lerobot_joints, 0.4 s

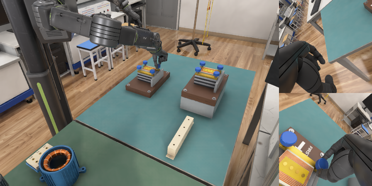R joints 88 46 -112 99 80 -30 8, 538 -129 108, 0 0 -100, 64 77 0, 10, tips 11 23 105, 13 54 105, 5 38 59, -8 34 53, -18 34 47. L joints 102 82 -115 125 65 -44 30, 453 289 181, 0 0 -100, -93 38 0, 16, tips 14 -20 90, 14 -59 92, 5 -36 62, -8 -34 55, -18 -33 50. Torso joints 739. Base. Camera 354 -1074 617, 7 81 -58, 99 -11 -3
{"right_j1.pos": 88.4, "right_j2.pos": 45.9, "right_j3.pos": -112.1, "right_j4.pos": 98.8, "right_j5.pos": 79.7, "right_j6.pos": -30.4, "right_j7.pos": 7.7, "right_grip.pos": 13, "right_thumb_x.pos": 10.6, "right_thumb_y.pos": 22.9, "right_thumb_z.pos": 104.7, "right_index_x.pos": 13.2, "right_index_y.pos": 53.9, "right_index_z.pos": 105.4, "right_middle_x.pos": 5.2, "right_middle_y.pos": 37.9, "right_middle_z.pos": 58.5, "right_ring_x.pos": -7.9, "right_ring_y.pos": 34.2, "right_ring_z.pos": 53.1, "right_little_x.pos": -18.2, "right_little_y.pos": 33.9, "right_little_z.pos": 47.5, "left_j1.pos": 102.2, "left_j2.pos": 82.4, "left_j3.pos": -115.3, "left_j4.pos": 125.4, "left_j5.pos": 65.3, "left_j6.pos": -44.4, "left_j7.pos": 30.3, "left_grip.pos": 20, "left_thumb_x.pos": 13.7, "left_thumb_y.pos": -19.5, "left_thumb_z.pos": 90.1, "left_index_x.pos": 14.0, "left_index_y.pos": -59.5, "left_index_z.pos": 91.7, "left_middle_x.pos": 5.5, "left_middle_y.pos": -36.2, "left_middle_z.pos": 62.0, "left_ring_x.pos": -8.0, "left_ring_y.pos": -33.9, "left_ring_z.pos": 55.3, "left_little_x.pos": -18.2, "left_little_y.pos": -33.2, "left_little_z.pos": 49.8, "t1.pos": 738.6, "forward.pos": 0.0, "left.pos": 0.0, "turn_left.pos": 0.0}

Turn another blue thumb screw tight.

{"right_j1.pos": 88.4, "right_j2.pos": 45.9, "right_j3.pos": -112.1, "right_j4.pos": 98.8, "right_j5.pos": 79.5, "right_j6.pos": -30.5, "right_j7.pos": 7.9, "right_grip.pos": 22, "right_thumb_x.pos": 8.2, "right_thumb_y.pos": 19.0, "right_thumb_z.pos": 104.7, "right_index_x.pos": 17.5, "right_index_y.pos": 58.7, "right_index_z.pos": 105.5, "right_middle_x.pos": 5.2, "right_middle_y.pos": 37.9, "right_middle_z.pos": 57.7, "right_ring_x.pos": -8.0, "right_ring_y.pos": 34.2, "right_ring_z.pos": 53.3, "right_little_x.pos": -18.1, "right_little_y.pos": 33.9, "right_little_z.pos": 47.5, "left_j1.pos": 102.2, "left_j2.pos": 82.4, "left_j3.pos": -115.3, "left_j4.pos": 125.4, "left_j5.pos": 65.3, "left_j6.pos": -44.4, "left_j7.pos": 30.3, "left_grip.pos": 19, "left_thumb_x.pos": 13.8, "left_thumb_y.pos": -19.4, "left_thumb_z.pos": 90.1, "left_index_x.pos": 13.5, "left_index_y.pos": -58.8, "left_index_z.pos": 91.7, "left_middle_x.pos": 5.5, "left_middle_y.pos": -36.2, "left_middle_z.pos": 62.1, "left_ring_x.pos": -8.0, "left_ring_y.pos": -33.9, "left_ring_z.pos": 55.4, "left_little_x.pos": -17.9, "left_little_y.pos": -33.1, "left_little_z.pos": 49.2, "t1.pos": 738.6, "forward.pos": 0.0, "left.pos": 0.0, "turn_left.pos": 0.0}
